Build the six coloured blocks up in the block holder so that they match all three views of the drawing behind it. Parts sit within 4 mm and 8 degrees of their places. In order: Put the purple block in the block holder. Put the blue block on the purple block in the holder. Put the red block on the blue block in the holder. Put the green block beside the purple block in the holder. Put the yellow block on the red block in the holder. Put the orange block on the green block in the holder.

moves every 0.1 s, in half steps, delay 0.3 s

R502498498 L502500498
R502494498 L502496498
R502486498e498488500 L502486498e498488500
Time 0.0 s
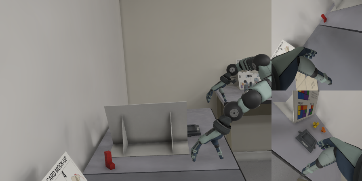C510 R613611739499600500401499515080t513490603i518589604m503590605r489590602e659552679 L560618548499600500599501485081t513510603i518411604m503411605r489410602e644549568

R502474498e498474500 L502474498e498474500
R502462498e498462500 L502462498e498462500
R502452498e500458500 L502454498e500458498
R502442498e502456502 L502444498e502456498
R502448498e502458500 L502450498e500458500
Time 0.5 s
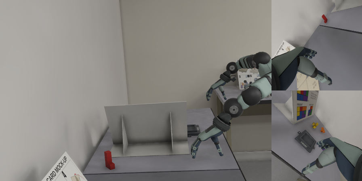C510 R613607739499600500401499515080t513490603i518589604m503590605r489590602e659550679 L560614548499600499599501485081t513510603i518411604m503411605r489410602e645547568

R504454498e500458500 L502456498e498460500
R502458498e498460500 L502460498e498460500
R502456498e498460500 L502458498e498460498
R502458498e498460500 L502460498e498460500
R502458498e498460500 L502458498e496460500
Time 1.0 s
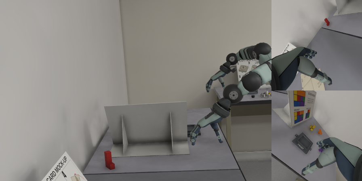C510 R613594739499600500401499515080t513490603i518589604m503590605r489590602e660538679 L560601548499600499599501485081t513510603i518411604m503411605r489410602e645535567

R502458498e498460500 L502460498e498460500
R502458498e498460500 L502458498e498460498
R502460498e498460500 L502460498e498460498
R502458498e498460500 L502460498e496460500
R502456496e498458500 L502458498e496460500
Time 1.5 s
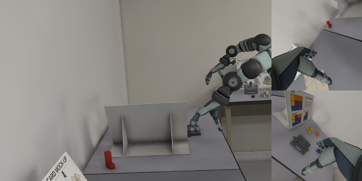C510 R613583739499600500401499515080t513490603i518589604m503590605r489590602e660527679 L560590549499600499599500485081t513510603i518411604m503411605r489410602e645524567

R502456496e498458500 L502458498e498458500
R502458498e496458500 L502460498e496458500
R504468498e492460501 L504468498e492460501
R504480498e492474501 L502480498e494472501
Le496490500
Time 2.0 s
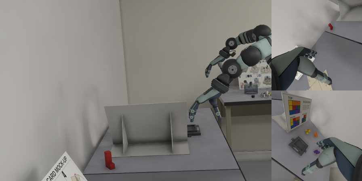C510 R613572739499600500401499515080t513490603i518589604m503590605r489590602e660516679 L560579549499600499599501485081t513510603i518411604m503411605r489410602e645513567

hold
hold
hold
hold
L504498496
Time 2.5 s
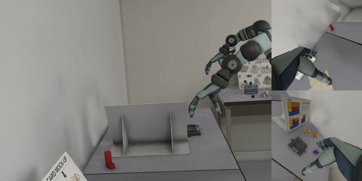C510 R613569739499600500401500515080t513490603i518589604m503590605r489590602e659510679 L560576549499600499599500485081t513510603i518411604m503411605r489410602e644507568

Le504494483
Le511488471
hold
L502498498
Le499498494
hold
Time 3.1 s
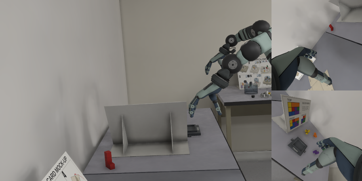C510 R613569739499600500401499515080t513490603i518589604m503590605r489590602e659510679 L560576548500600499599500485081t513510603i518411604m503411605r489410602e646506564

hold
hold
hold
B500497501
B501492503
R502498500 B501486506
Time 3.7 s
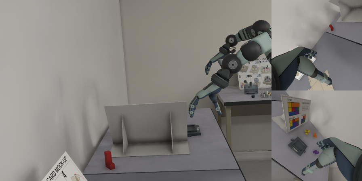C510 R613569739499600500401499515080t513490603i518589604m503590605r489590602e659510679 L560576549499600500599500485081t513510603i518411604m503411605r489410602e646505563

B501481508
B502476509
B503471511
B503466513
B503462515
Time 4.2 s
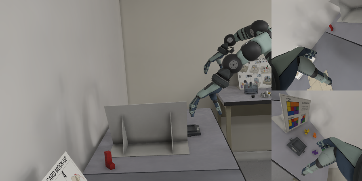C510 R611568742499600500401499514080t513490603i518589604m503590605r489590602e658510684 L561576551499600500599500486081t513510603i518411604m503411605r489410602e647505568

B503458516
B504455517
B504450519
B505447521
B505444522
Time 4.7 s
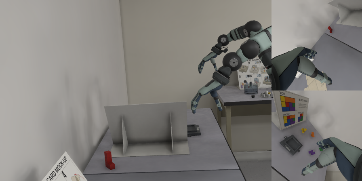C510 R605569757499600500400499509080t513490603i518589604m503590605r489590602e655510701 L564576564499600500600500491081t513510603i518411604m503411605r489410602e650505584

B505441523
B505439524
B506437525
B506436525
B506434525
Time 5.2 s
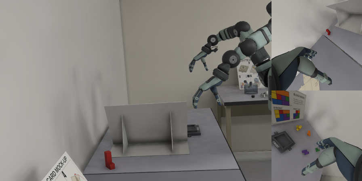C510 R594569779499600500400499501080t513490603i518589604m503590605r489590602e648510726 L569576583500600499600500499081t513510603i518411604m503411605r489410602e652505610

B506433525
B506433526
B506434526
B506434526
B506435525
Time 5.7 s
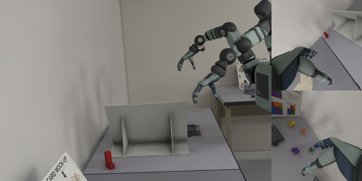C510 R579569804499600500400499491080t513490603i518589604m503590605r489590602e637510756 L572576606500600499600501508081t513510603i518411604m503411605r489410602e652505641

B506436525
B506438524
B506440524
B505444522
B505446521
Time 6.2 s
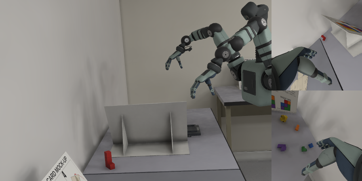C510 R561569827500600500402499482080t513490603i518589604m503590605r489590602e623510785 L573576630500600499598501518081t513510603i518411604m503411605r489410602e650505672

B504449520
B504453518
B504457516
B503460515
B503464514
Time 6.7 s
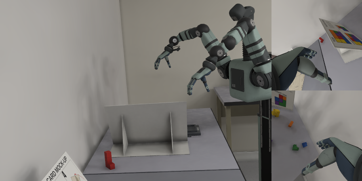C510 R542569847500600500404499473080t513490603i518589604m503590605r489590602e607510813 L571576652500600499596500527081t513510603i518411604m503411605r489410602e644505702

B502470512
B502475510
R504496495 B501480508
B501484506
B501490504
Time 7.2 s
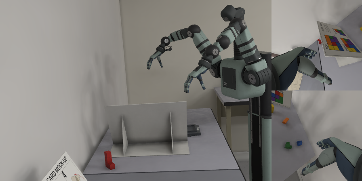C510 R531569858500600499405499469080t513490603i518589604m503590605r489590602e599510825 L569576664500600499595500531081t513510603i518411604m503411605r489410602e640505716

B501495502
hold
hold
hold
hold
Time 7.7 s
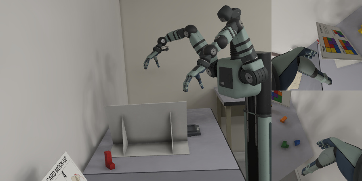C510 R526569862500600499406499467080t513490603i518589604m503590605r489590602e595510830 L569576669500600499594501533081t513510603i518411604m503411605r489410602e638505722

hold
E496504
E481523
E458550
E440573
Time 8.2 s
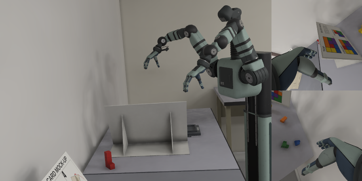C510 R526569862500600500406499467080t513490603i518589604m503590605r489590602e595510830 L569576669500600499594501533081t513510603i518411604m503411605r489410602e638505722

E437576
E453556
hold
hold
hold
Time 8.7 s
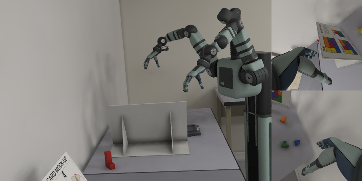C510 R526569862500600500406499467080t513490603i518589604m503590605r489590602e595510830 L569576669500600499594500533081t513510603i518411604m503411605r489410602e638505722

hold
hold
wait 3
Ri501500500r500487501
Ri502500500m501500500r500463494
Rm502500500r502448471
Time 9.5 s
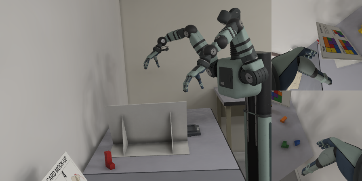C510 R526569862500600500406499467080t513490603i518589604m503590605r489590602e595510830 L569576669500600499594500533081t513510603i518411604m503411605r489410602e638505722

Rr502461456
Rr502484465
Rr501497484
Rr500499494
Rt500501500i500496501m500499500r500500496 L504500496
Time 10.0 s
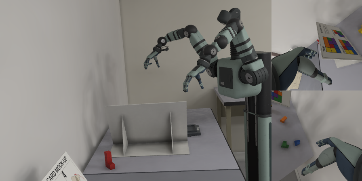C510 R526569862500600500406499467080t513490603i520589604m505590605r491534567e595510830 L569576669500600499594500533081t513510603i518411604m503411605r489410602e638505722

R509508487500496500500t500504501i500493501m500496500 L511498485
R514524473500492500500t500507501i500491501m500492500 L522494468
R524544452500488500500t500509501i500490500m500490500 L536492441
R531562432500482500500t500511500i500490500m500489500 L550490417
R536574420500478500500t500511500i500489500m500489500 L557488404502500500500e505500438
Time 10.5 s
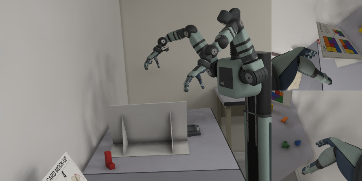C510 R527570860500600499406499465080t513492604i520583605m505587605r492534556e595510830 L570576667500600499594501533081t513510603i518411604m503411605r489410602e639505722

R538580415500476500500t500511500i500496500m500489500 L557486402e488510443
R538584415500476500500t500506500i500496500m500495500 L548488421e481512453
R536584416500476500500t500505500i500497500m500495500 L536492445e485512463
R538584419500476500500t500502500i500499500m500498500e480516466 L522494470e492508477
R538584419500474500500t501514498i500494499m500493498r500500498e484514477
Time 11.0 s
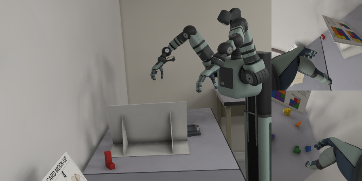C510 R535589841500600500414499449049t513508605i520570606m505570605r492534556e591511817 L583573644500600500594500533081t513510603i518411604m503411605r489410602e640505708

R540584419500474500500t500501500i500498500m500499500r500500499e476522478
R538588419500476500500t500499500r500500501
R536588420500478500500r500500501
R534588424500478500500i500501500
R529578438500482500500
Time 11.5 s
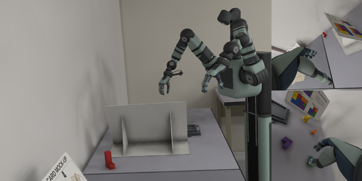C510 R545612819499600500428500431036t513516604i520565605m505565605r492534555e585516808 L587572639500600500594500533081t513510603i518411604m503411605r489410602e639506703

R521562455500486500500
R516544473
R509528489498496500500
R504516496
R502508498
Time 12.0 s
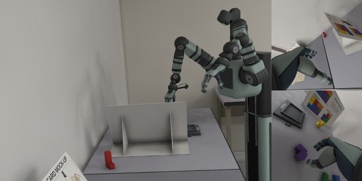C510 R551633802500600501440500420041t513513604i520566605m505566605r492534556e575527802 L586572639500600500594500533081t513510603i518411604m503411605r489410602e639506703

R502504500
hold
hold
hold
hold
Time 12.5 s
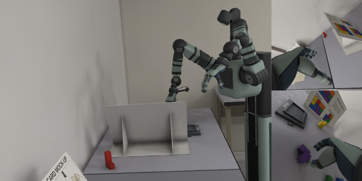C510 R552636801500600500441500419041t513513604i520566605m505566605r492534556e571531802 L586572639500600500594500533081t513510603i518411604m503411605r489410602e639506703

hold
R504498502 L504496502
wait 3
R502516500e486520493
R502534500502502500500
R500540502
R500534502
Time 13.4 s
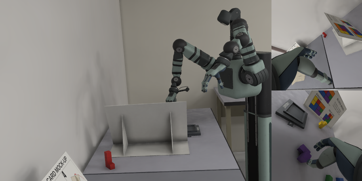C510 R552636801500600500441500419041t513513604i520566605m505566605r492534556e572531802 L587572639500600500594500533081t513510603i518411604m503411605r489410602e639506703

R502526502
R504518502
hold
R502502500
hold
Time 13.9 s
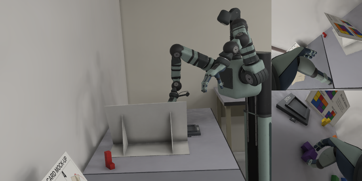C510 R552645801500600501440500420041t513513604i520566605m505566605r492534556e566539803 L587572639500600500594500533081t513510603i518411604m503411605r489410602e639506703

hold
Rt500502500i500498500m500498500
Rt500505500i500495500m500495500
Rm500495500
R502498500t500504500i500495500m500495500
Rt500504500i500495500m500495500
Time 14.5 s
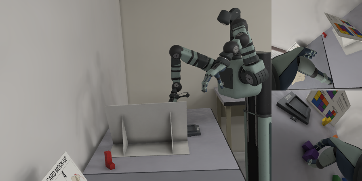C510 R552646801500600501440500420039t513514604i520565605m505565605r492534556e566540803 L587572639500600500594500533081t513510603i518411604m503411605r489410602e639506703

Ri500495500m500495500
Rt500504500i500495500m500495500
Rt500504500i500494500m500495500
Rt500499500i500494500m500499500
Rt500505499i500498499m500498499
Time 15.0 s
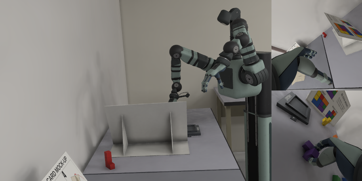C510 R552646801500600501440500420025t513520604i520557605m505557605r492534556e566540803 L587572639500600500594500533081t513510603i518411604m503411605r489410602e639506703

Rt501511497i499497498m500496498r500500498
Rt501517496i499495498m500494498
R502496500500498500500t501515496r500500497
R504480494500492500500i499493498m500493497
R507466484500482500500i499492498r500500498
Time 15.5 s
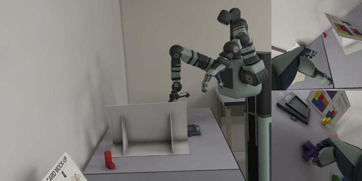C510 R552646801500600501440500420021t513521604i520555605m505555605r492534554e566540803 L587572639500600500594500533081t513510603i518411604m503411605r489410602e639506703

R510462467500464500500r500500498
R514464453498450500500
R516472445498442500500r500500498
R518480443500438500500
R518484443500438500500r500501498e518488477
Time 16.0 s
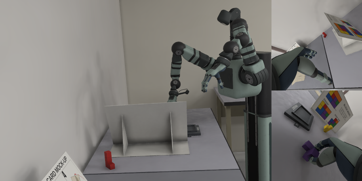C510 R554640796500600501457501410020t513522604i520555605m506555605r492534551e569535800 L587572639500600500594500533081t513510603i518411604m503411605r489410602e639506703

R518486443498438500500
R516488443498438500500
R518490443500438500500r500501498e512500477 L502498502
R518490443500438500500e509500481
R516488443500438500500e507502482
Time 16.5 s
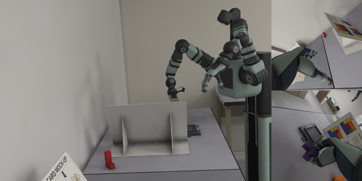C510 R558635781500600500513500401020t513522604i520555605m506555605r492535549e574531793 L587572639500600500594500533081t513510603i518411604m503411605r489410602e639506703

R518488443498440498500e505506482
R518488443498440500500e503506486
R518490443500438500500e501510486
R516490445500438500500e497512490
R516494445500438500500e495522482
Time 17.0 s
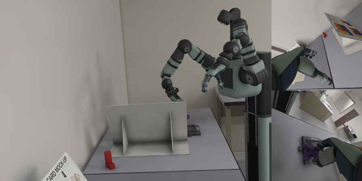C510 R563632765500600500565500424020t513522604i520555605m506555605r492536547e578531786 L587572639500600500594500533081t513510603i518411604m503411605r489410602e639506703

R516496445498440500500e494526479
R516504451500448500500e492532477
R513510461500456500500e492532479
R510514475500470500500e491528485
R507514486498484500500e493522491
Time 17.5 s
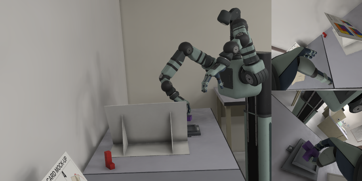C510 R567631750500600500596500471020t513522604i520555605m506555605r492536547e578535781 L587572639500600500594500533081t513510603i518411604m503411605r489410602e639506703

R504512496498492500500e494516496
R504508500
R502504502
hold
hold
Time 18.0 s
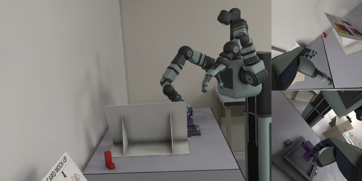C510 R569635744500600500600500491020t513522604i520555605m506555605r492536547e577541778 L587572639500600500594500533081t513510603i518411604m503411605r489410602e639506703

hold
hold
hold
R502498504
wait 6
R508502505502502502500
R514508505
R512514505e498502500
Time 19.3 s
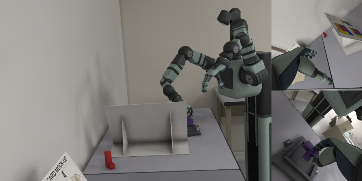C510 R569635744500600500600500491020t513522604i520555605m506555605r492536547e577541777 L587572639500600500594500533081t513510603i518411604m503411605r489410602e639506703

R506520504e490510505
R502522504e490514503
R502520502e492514501
R502516502e492512503
R504512504e494508504
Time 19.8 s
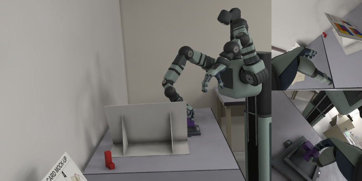C510 R570639745499600501600501490020t513522604i520555605m506555605r492536547e577541777 L587572639500600500594500533081t513510603i518411604m503411605r489410602e639506703

R504506504e496504502
Re496504502
hold
hold
Rt501511498i500495499m499495499
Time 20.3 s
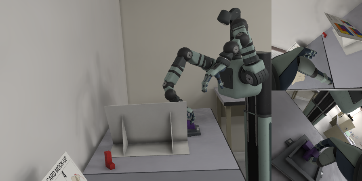C510 R570642745499600501600501490020t513521604i520555605m506555605r492536547e575543777 L587572639500600500594500533081t513510603i518411604m503411605r489410602e639506703

Rt500504500i500498500m500498500
Rt500499500i500501500m501500500
Rm500501500
Ri500501500
Rt500499500i500501500m500501500
Rt500497500i500503500m500503500
Rt500493500i500508500m500508500r500499502
Rt500493500i500509500m500509500r500498505
Rt500496500r500498506
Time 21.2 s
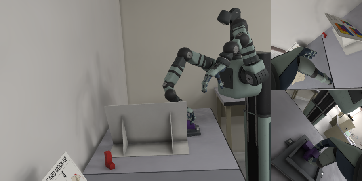C510 R570643745499600501600501490025t513519604i520557606m506557605r492536547e575543777 L587572639500600500594500533081t513510603i518411604m503411605r489410602e639506703

Rr500499505
Rr500500504
hold
hold
R502496504
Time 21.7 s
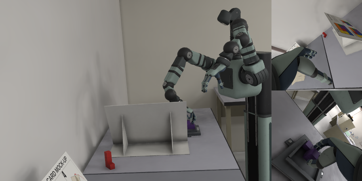C510 R571643745499600501600501490041t513512604i520566606m506566605r492533553e575543777 L587572639500600500594500533081t513510603i518411604m503411605r489410602e639506703

R500476506500502500500
R493452512500506500500
R476432532498516502500
R454424557494528502500
R434436581492540501500
R421460598492548501500
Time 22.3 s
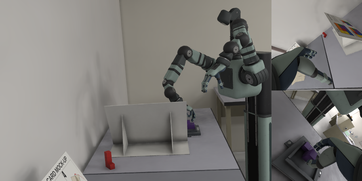C510 R570638746499600501599501488041t513512604i520566606m506566605r492534555e576540779 L587572639500600500594500533081t513510603i518411604m503411605r489410602e639506703

R414484604492552503500
R414498604492552503500
R414504604494552506500
R416508602496554506500
R414510604495554508500
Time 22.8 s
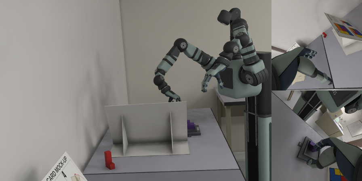C510 R552624767496600495588501453041t513512604i520566606m506566605r492534555e572530803 L587572639500600500594500533081t513510603i518411604m503411605r489410602e639506703

R414512604493554508500
R416512602495552508500
R416510602497552508500
R414510600497552510500
R415512598497554510500
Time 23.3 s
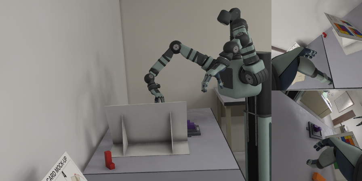C510 R528626794488599492555500416041t513512604i520566606m506566605r492534555e568535827 L587572639500600500594500533081t513510603i518411604m503411605r489410602e639506703

R417514598499554510500
R419518596501552510500
R430522583501544510500
R443524564501536508500
R463522541502524506500
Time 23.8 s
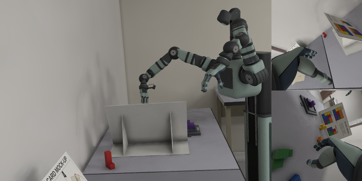C510 R504630821478598498509500400041t513512604i520566606m506566605r492534555e567547846 L587572639500600500594500533081t513510603i518411604m503411605r489410602e639506703

R482516521502512504500
R493510508
R500506502500502500500
R502504498
hold
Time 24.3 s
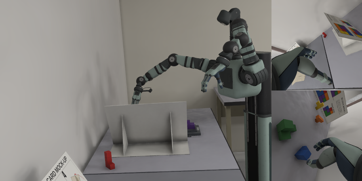C510 R490636837474596506480500402041t513512604i520566606m506566605r492534555e566558851 L586572639500600500594500533081t513510603i518411604m503411605r489410602e639506703

hold
R504498498
R504500498
R502512496500498502500
R503526492500496502500
R502532494500496502500
